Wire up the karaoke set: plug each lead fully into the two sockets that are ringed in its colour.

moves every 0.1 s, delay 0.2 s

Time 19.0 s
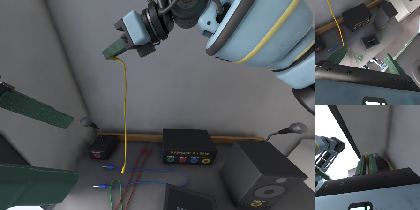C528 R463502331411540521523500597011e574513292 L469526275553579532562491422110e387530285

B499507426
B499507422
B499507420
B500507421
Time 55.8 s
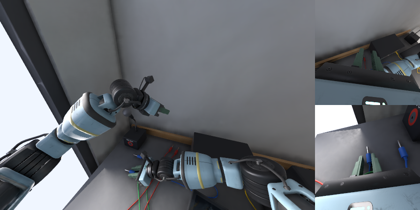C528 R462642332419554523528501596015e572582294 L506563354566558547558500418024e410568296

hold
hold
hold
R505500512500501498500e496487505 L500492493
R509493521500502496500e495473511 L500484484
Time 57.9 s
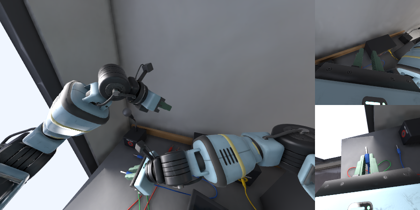C528 R469602306429565527534499594013e584554298 L506550342566558547558500418024e409562297

R495491460e485505504
R496492466500500501500e486503503
R497495474
R498496481
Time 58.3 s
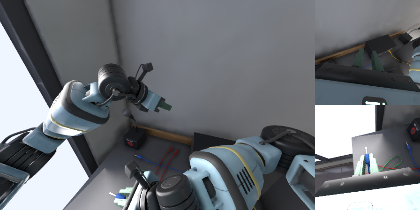C528 R467598288429565527535498594013e578557299 L506550342566558547558500418024e409561297

R499498490
hold
hold
hold
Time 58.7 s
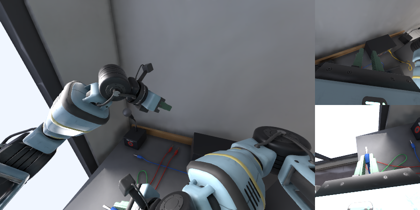C528 R466597281429565527535499594013e574558300 L506551342566558547558500418024e409562297

B500499498
B501497492
B501494483
B501490473
B502486464
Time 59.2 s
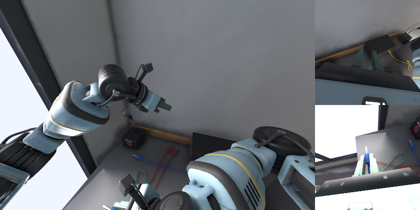C528 R467597281429565527535499594013e574558300 L506550342567558547558500418024e408562296

B503483456
B503480449
B503477441
B503475435
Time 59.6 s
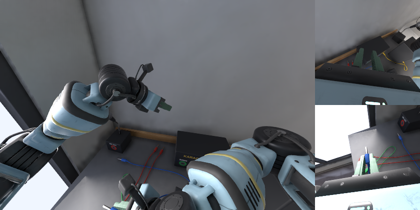C528 R466597281429565527535499594013e571558301 L506551342567558547558500418024e406562295

B503473430
B503472426
B503471423
B503469420
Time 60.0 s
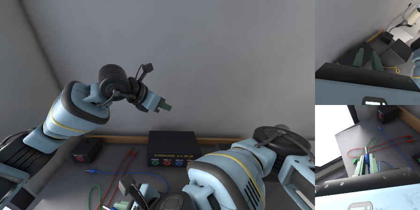C529 R466597281429565527535499594013e570558301 L506551342566558547558500418024e405562294

B503469419
B503469419
B503469420
B503469420
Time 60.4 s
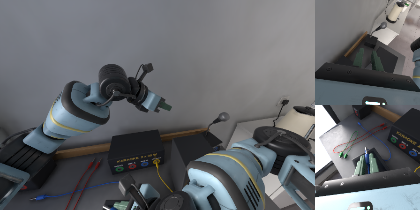C529 R466597281429565527534499594013e569558301 L506551342566558547558500418024e404562294

B503470423
B503472428
B503474432
B502477437
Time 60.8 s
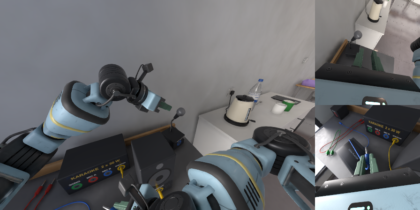C529 R466597281429565527534499594013e570558301 L506551342566558547558500418024e404562294

B502479445
B502482453
B502485460
B502488469
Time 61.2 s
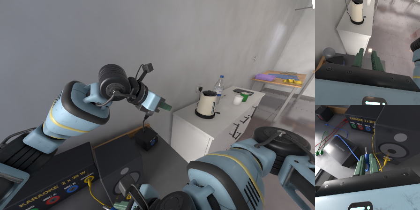C528 R466597281429565527534499594013e571558301 L506551342566558547558500418024e406562295

B502492478
B501495487
hold
hold
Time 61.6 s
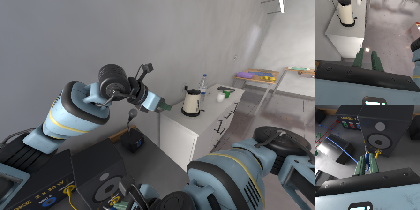C528 R466597281429565527534499594013e573558300 L506551342566558547558500418024e408562296

hold
hold
hold
hold
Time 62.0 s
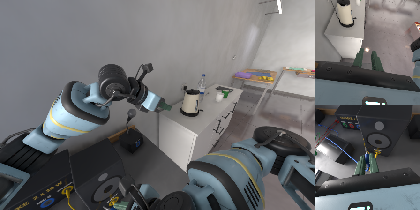C528 R466597281429565527535499594013e574558300 L506551342566558547558500418024e409562297

hold
hold
hold
hold
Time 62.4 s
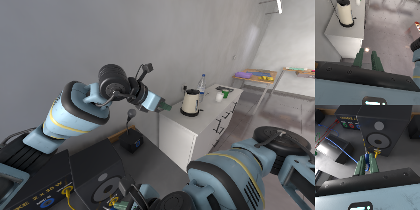C528 R466597281429565527534499594013e574558300 L506551342566558547558500418024e409562297

hold
R509505504 L493508496
R519511509 L485516494
R528517516 L475523495500501500500
R534521523e546506483 L467527499500502500500
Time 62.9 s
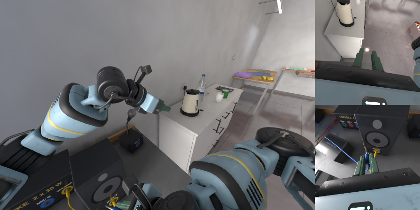C528 R469598282429565527534499594013e576559299 L504553341566558547558500418024e407563296

R533523530500501501500e545503481 L461528506500502500500
R529524537500502501500e537502482 L457525512500503500500
R523524544500503501500e527503485 L455522517500503500500
R516522547500504501500e515503491 L456519521500503500500
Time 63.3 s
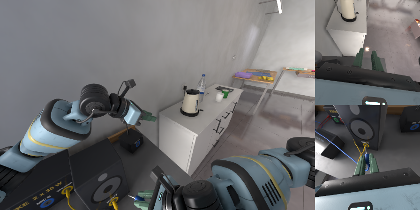C528 R482607293429564528536499593013e594561293 L489564341568558545555500417024e394571289

R510521550501505502500e505503496 L456517524
R505520551501505502500e497504501 L456518524500502499500
R501518553501505502500e491505504 L457516526
R498518553501506503500e486507507 L457518527500501500500
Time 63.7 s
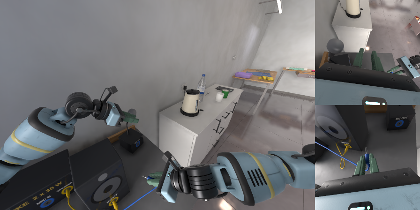C528 R489617314429562533541499591013e602563288 L470572350569558543552500415024e383575280

R495516553502506503500 L459518528
R493517552502506503500 L462524527
R491515551501506503500 L468528527500501500500
R490515548501505502500e470505511 L474535526
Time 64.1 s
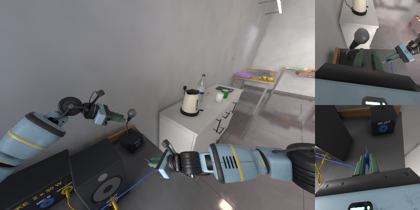C528 R488624336429558540549500587013e596565291 L452580362570557542551500414024e379576276

R489514542501505502500e470504510 L482542524
R489512534501504502500e472505508 L489547521
R490510523501503501500e476504505 L496548517
R491507516e481502504 L501546514
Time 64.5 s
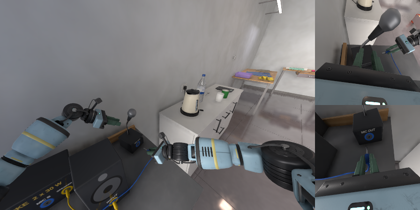C528 R484631356430555546555501584013e584568295 L442596373571557541550500413024e383580277

R494504508e489502502 L505542510
Re497502500 L506536507
L506525505
L504519503
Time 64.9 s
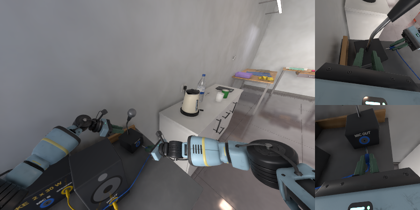C529 R481634362431554547557500582013e575569297 L442615378571558541550500413024e390586279

R500500500 L502511502
hold
hold
hold
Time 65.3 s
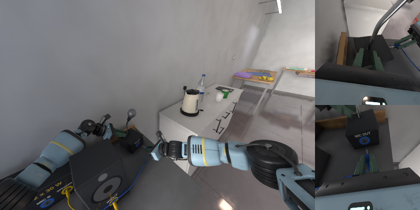C528 R481634362431554547557500582013e575569297 L443622380571558541550500414024e395589281

hold
L500500500
L500504500
L500509500
L501511500
L501512500
